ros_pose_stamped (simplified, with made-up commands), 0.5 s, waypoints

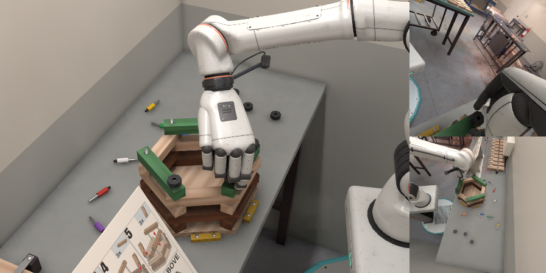R 475 90 180, 0 1 -100, -35 94 1, 22, tips 11 35 176, 23 95 178, 8 62 105, -14 57 94, -30 55 85. Base. Camera 424 879 969, 11 -75 -65, -99 -15 0
pose: {position: {x: 0.4749, y: 0.0898, z: 0.1803}, orientation: {x: 0.178, y: -0.984, z: -0.003, w: 0.002}}
gripper: {position: 0.0216}
thumb: {thumb_x: 0.0109, thumb_y: 0.0355, thumb_z: 0.1756}
index: {index_x: 0.0229, index_y: 0.0951, index_z: 0.1783}
middle: {middle_x: 0.0081, middle_y: 0.0616, middle_z: 0.1051}
ring: {ring_x: -0.0144, ring_y: 0.0569, ring_z: 0.0938}
little: {little_x: -0.0303, little_y: 0.0555, little_z: 0.0846}
base: {forward: 0.0000, left: 0.0000, turn_left: 0.000}

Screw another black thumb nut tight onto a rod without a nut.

pose: {position: {x: 0.4810, y: 0.0954, z: 0.1817}, orientation: {x: 0.179, y: -0.984, z: -0.011, w: 0.001}}
gripper: {position: 0.0193}
thumb: {thumb_x: 0.0206, thumb_y: 0.0380, thumb_z: 0.1770}
index: {index_x: 0.0220, index_y: 0.0949, index_z: 0.1782}
middle: {middle_x: 0.0088, middle_y: 0.0619, middle_z: 0.1055}
ring: {ring_x: -0.0144, ring_y: 0.0568, ring_z: 0.0940}
little: {little_x: -0.0299, little_y: 0.0558, little_z: 0.0839}
base: {forward: -0.0002, left: 0.0000, turn_left: 0.000}
